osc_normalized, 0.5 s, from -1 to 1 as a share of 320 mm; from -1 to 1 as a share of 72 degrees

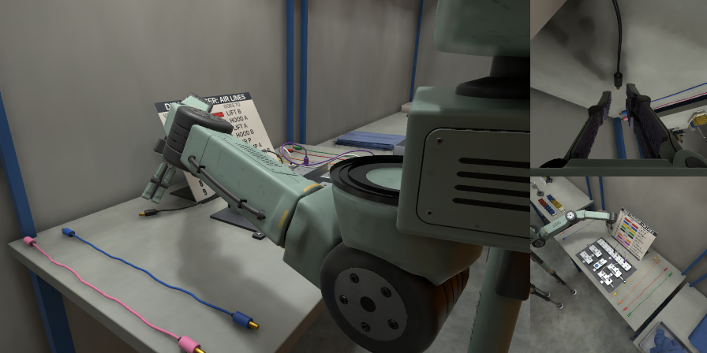R 825 -315 58, 29 50 -81, -75 65 14, 24. Base. Camera 219 313 362, 39 -87 -31, -91 -41 -2

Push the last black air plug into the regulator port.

[-0.007, 0.010, -0.093, 0.000, 0.000, 0.000, 0.60, 0.000, 0.000, 0.000]
